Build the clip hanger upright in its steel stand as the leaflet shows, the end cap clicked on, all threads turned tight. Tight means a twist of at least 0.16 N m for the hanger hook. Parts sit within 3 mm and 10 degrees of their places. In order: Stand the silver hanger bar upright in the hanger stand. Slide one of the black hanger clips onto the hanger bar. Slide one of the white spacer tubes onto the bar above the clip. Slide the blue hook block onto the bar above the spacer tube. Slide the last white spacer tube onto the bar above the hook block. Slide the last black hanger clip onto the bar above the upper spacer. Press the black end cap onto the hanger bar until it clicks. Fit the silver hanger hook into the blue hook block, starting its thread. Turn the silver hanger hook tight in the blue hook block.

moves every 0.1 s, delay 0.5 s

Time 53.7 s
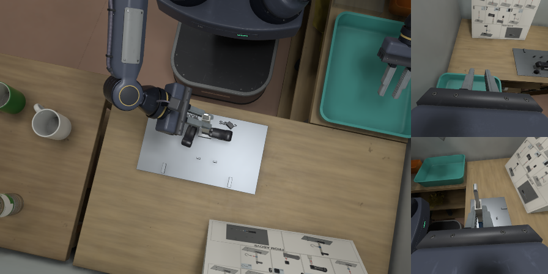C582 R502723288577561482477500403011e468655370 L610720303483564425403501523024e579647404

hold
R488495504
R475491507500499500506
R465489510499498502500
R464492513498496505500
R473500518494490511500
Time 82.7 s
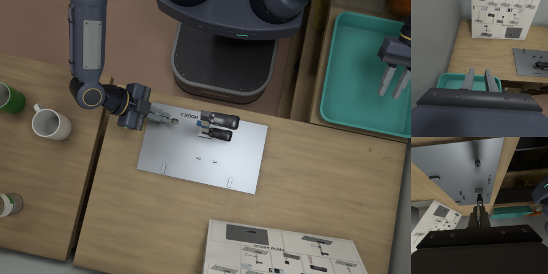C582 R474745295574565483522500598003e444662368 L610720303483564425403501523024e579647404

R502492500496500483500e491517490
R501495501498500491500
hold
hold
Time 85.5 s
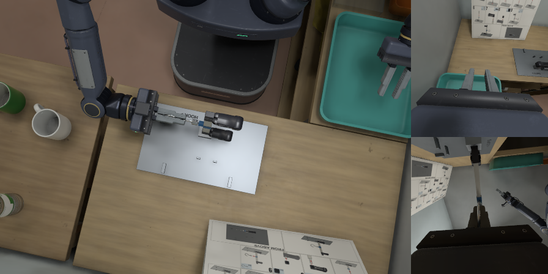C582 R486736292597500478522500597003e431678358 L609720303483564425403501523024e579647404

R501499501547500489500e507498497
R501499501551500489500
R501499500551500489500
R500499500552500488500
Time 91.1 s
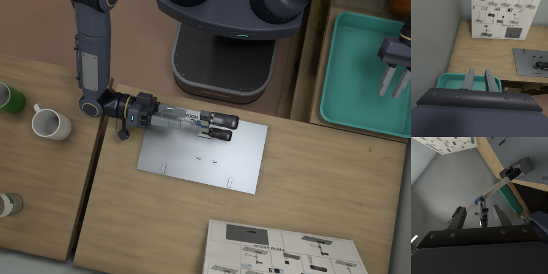C582 R485736293597500478513582555063e444675353 L609720303483564425403501523024e579647404

R500499501443500512500
R500499501445500512500
R500500500445500512500e498501500
R500500501443500512500
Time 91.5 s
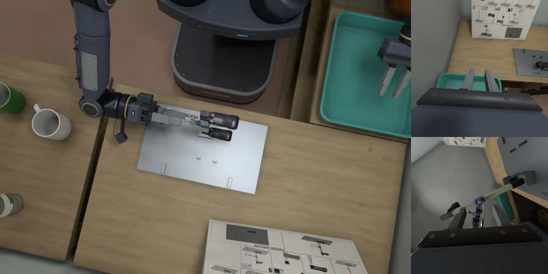C582 R485736293597500478509593536063e442675353 L610720303483564425403501523024e579647404

R500500501444500512500
R499499501443500512500
R500499501445500512500e497501501
R500499500444500512500
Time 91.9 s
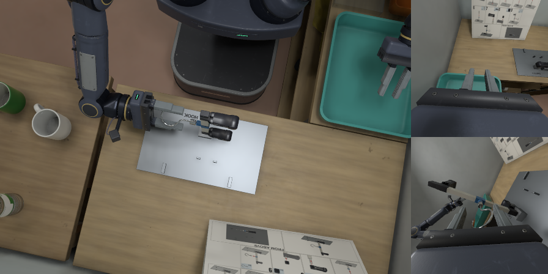C582 R484736293598499478491590458063e441676354 L610720303483564425403501523024e579647404

R500499501443500512500
R500499501443500512500
R500499501444500512500e496501501
R500499501443500512500
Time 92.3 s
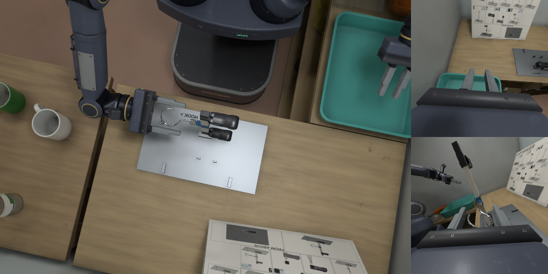C582 R484736293598500478479519404063e439676354 L609720303483564425403501523024e579647404

R500499501444500512500
R500499501444500512500
R500499501444500512500e496501502
R500499501444500513500
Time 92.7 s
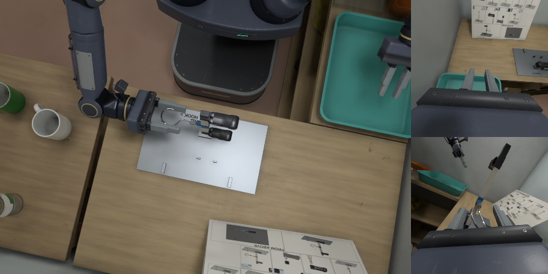C582 R484736293598500478482441421063e437676355 L609720303483564425403501523024e579647404

R500499501444500512500
R500499501444500512500
R500500501444500512500e495502502
R500499501444500512500
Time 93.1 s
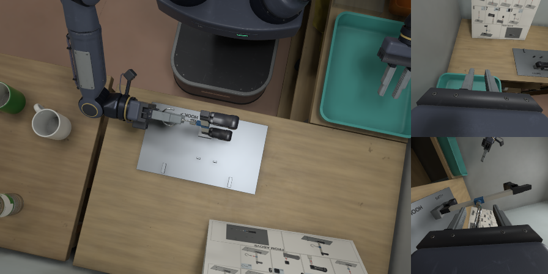C582 R485736293598500478498401490063e434677356 L609720303483564425403501523024e579646404

R500499501444500512500
R499499501448501511500
R500499501467500507500
R500499501488500503500
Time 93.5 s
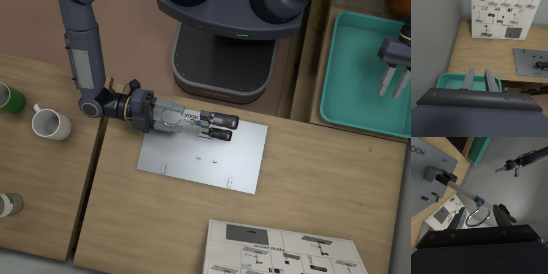C582 R484736293597500478515426566063e432677358 L609720303483564425403501523024e579647404

Re503499499
R500499501500500500460
R500499502500500500460
R500500501500500500460
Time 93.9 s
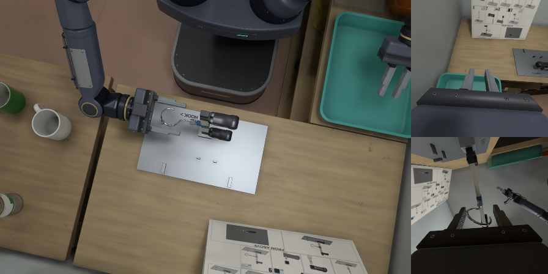C582 R484736293597500477523498597063e429678359 L609720303483564425403501523024e579647404

hold
R500499501500500500460
R500499501500500500460
R500499501500500500471
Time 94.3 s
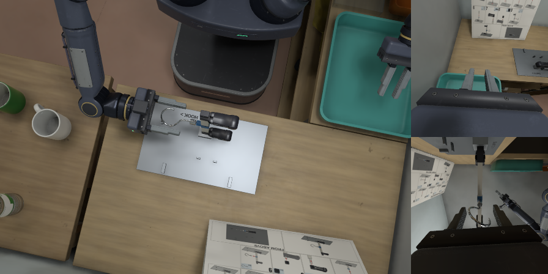C582 R484736293597500477523510597063e429678359 L609720303483564425403501523024e579647404

hold
hold
hold
R500499501504500499500
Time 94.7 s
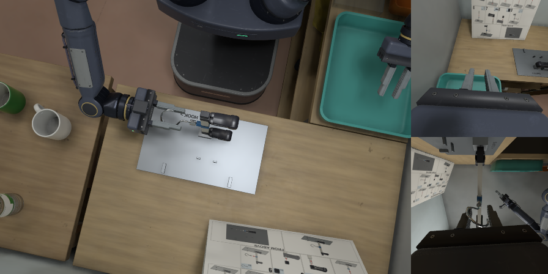C582 R484736293597500477522510597036e429678359 L609720303483564425403501523024e579647404

R500499501522500495500
R501499501543500490500
R501500501554500488500e508498496
R500500500556500488500
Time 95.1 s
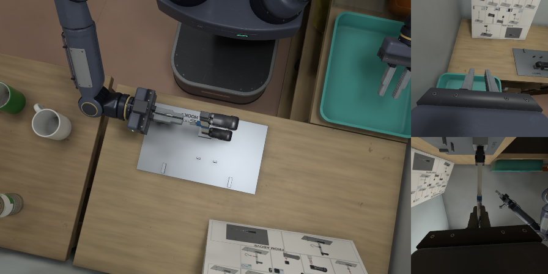C582 R484736293597500477523509597004e429678359 L609720303483564425403501523024e579647404

R500500500556500488500
R500499501556500488500
R500499501555500488500e508498496
R500499501556500488500
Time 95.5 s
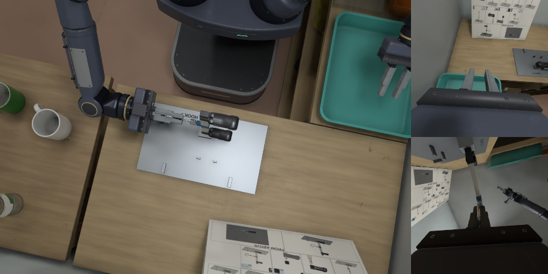C582 R484736293597500477523488597003e430678359 L609720303483564425403501523024e579647404

R501499501555499488500
R500499501555500488500
R500499501555500487500
R500499502556500487500e507500495
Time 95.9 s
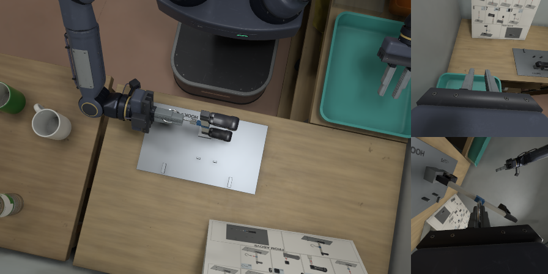C582 R484736292597500477512413548003e433677357 L609720303483564425403501523024e579647404

R500499501557500487500
R501499501557500488500
R500500501555500488500
R500499502556500488500
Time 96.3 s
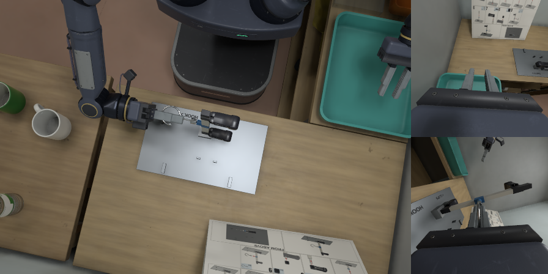C582 R484736292598501478494405470003e435676356 L609720303483564425403501523024e579647404

R500499502556500488500e507500497
R500499502556500488500
R500499501556500487500
R500499501555500488500
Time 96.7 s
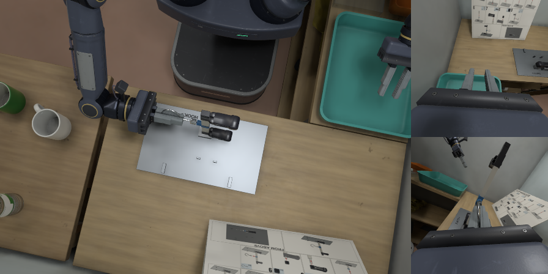C582 R485736292598501478480459411003e438676355 L610720303483564425403501523024e579647404

R500499501556500488500e506499497
R500499501555500488500
R501499501556500487500
R500499501557500487500
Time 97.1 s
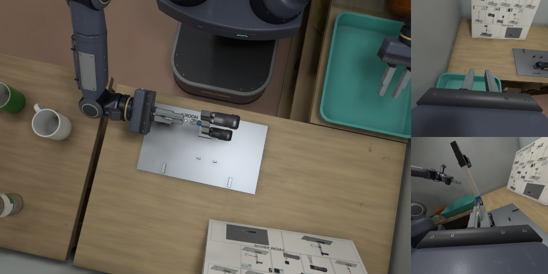C582 R485736293598500479480541411003e440676354 L609720303483564425403501523024e579647404

R500498501557500488500e506499498
R500498501551500489500
R501499501533500493500
R500499501514500497500
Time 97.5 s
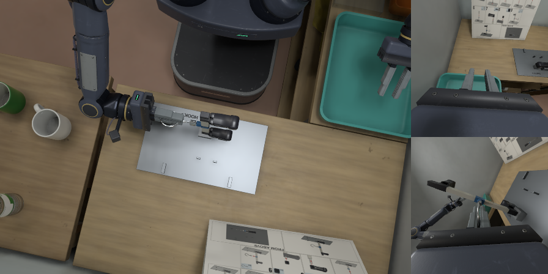C582 R485736293598500478491591459003e442676353 L609720303483564425403501523024e579647404

hold
hold
R499499501499500500540
R499499501500500500540
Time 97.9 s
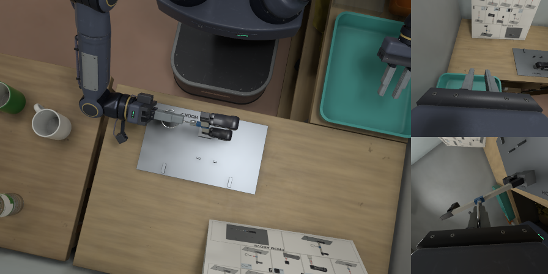C582 R485736293597500478511589545003e444675352 L610720303483564425403501523024e579647404

R500499501500500500540
R500499501500500499540
R500499501500500499540
R500500501500500500540
R500500501500500500533
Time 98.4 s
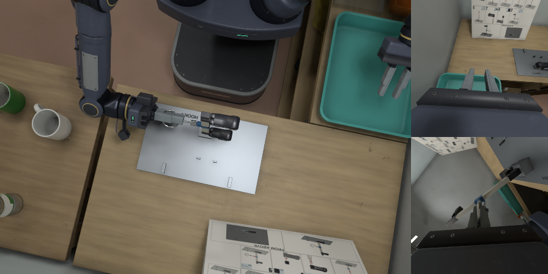C582 R485736293597500477513582555003e444675353 L610720303483564425403501523024e579647404

hold
hold
R500499501
hold
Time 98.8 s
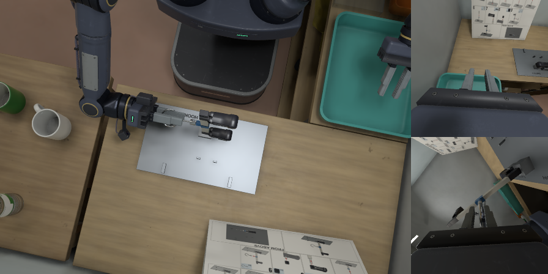C582 R485736293597499477513582555022e443675352 L610720303483564425403501523024e579647404

hold
R500499501496500501500
R500499501477500505500
R500500501457500510500e499501500
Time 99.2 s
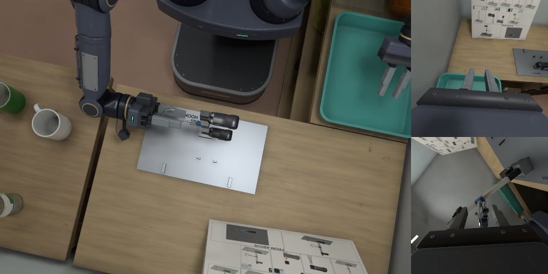C582 R485736293597499477513582556062e443675352 L609720303483564425403501523024e579647404

R500500501446500512500
R500499501443500512500
R500499501443500512500
R500499501444500512500e497501500
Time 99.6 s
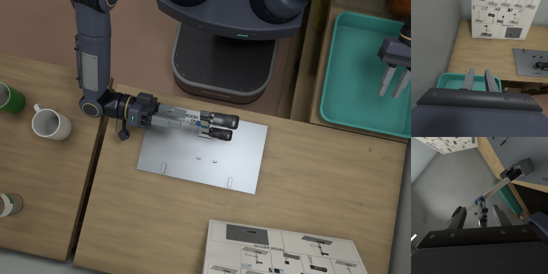C582 R485736293597499477513583554062e443675352 L609720303483564425403501523024e579647404

R500500501445500512500
R500500501444500512500
R500500501445500512500
R500499501443500512500e497501501
